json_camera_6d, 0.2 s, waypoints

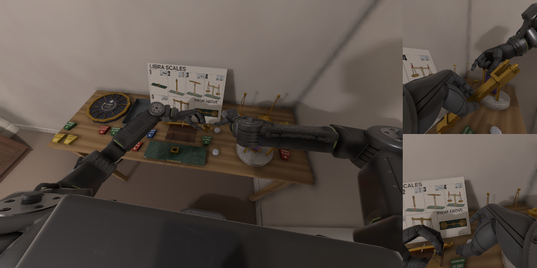R 81 -65 569, -59 8 81, 56 -69 47, 36, tips 13 7 105, 13 74 105, 5 37 63, -8 34 56, -18 33 50. L 2 -39 609, 68 69 25, -70 71 -5, 11, tips 12 -25 104, 17 -48 105, 4 -48 105, -10 -48 102, -23 -45 91. Base. Head 8 56. Camera 638, 0 -56 -83
{"right": {"position": [0.081, -0.065, 0.569], "rotation": [-0.588, -0.724, -0.360, 0.557, -0.685, 0.469], "gripper": 0.036, "thumb": [0.013, 0.007, 0.105], "index": [0.013, 0.074, 0.105], "middle": [0.005, 0.037, 0.063], "ring": [-0.008, 0.034, 0.056], "little": [-0.018, 0.033, 0.050]}, "left": {"position": [0.002, -0.039, 0.609], "rotation": [0.212, 0.145, -0.966, -0.704, 0.709, -0.048], "gripper": 0.011, "thumb": [0.012, -0.025, 0.104], "index": [0.017, -0.048, 0.105], "middle": [0.004, -0.048, 0.105], "ring": [-0.010, -0.048, 0.102], "little": [-0.023, -0.045, 0.091]}, "base": [0.000, 0.000, 0.000], "head": [0.146, 0.971]}

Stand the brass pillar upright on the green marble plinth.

{"right": {"position": [0.039, -0.012, 0.588], "rotation": [-0.633, -0.663, -0.400, 0.452, -0.736, 0.504], "gripper": 0.030, "thumb": [0.013, 0.011, 0.105], "index": [0.013, 0.068, 0.105], "middle": [0.005, 0.036, 0.062], "ring": [-0.008, 0.034, 0.056], "little": [-0.017, 0.033, 0.050]}, "left": {"position": [-0.031, -0.040, 0.593], "rotation": [0.202, -0.025, -0.979, -0.587, 0.797, -0.141], "gripper": 0.000, "thumb": [0.013, -0.045, 0.097], "index": [0.017, -0.036, 0.101], "middle": [0.004, -0.042, 0.102], "ring": [-0.011, -0.046, 0.101], "little": [-0.023, -0.045, 0.091]}, "base": [0.000, 0.000, 0.000], "head": [0.143, 0.970]}
